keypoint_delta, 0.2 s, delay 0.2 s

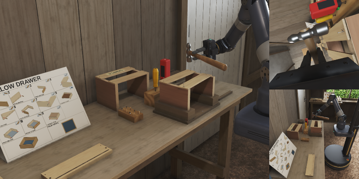R 295 451 1627, -87 13 -48, 11 99 6, 23. Base. Camera 714, -1 36 93, 100 3 0

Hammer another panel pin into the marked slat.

R512500477494520520489475516 B500500500
